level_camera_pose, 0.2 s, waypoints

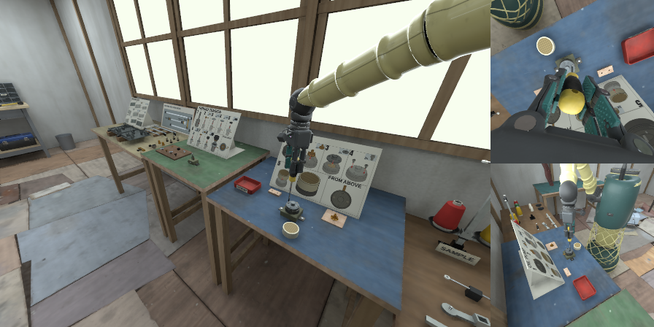R 183 325 613, -1 100 0, -19 0 98, 31. Base. Camera 551, 0 46 89, 100 0 0
R546581403499600500481500598031 B500500500

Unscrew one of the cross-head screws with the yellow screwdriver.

R546582403500600500511500599022
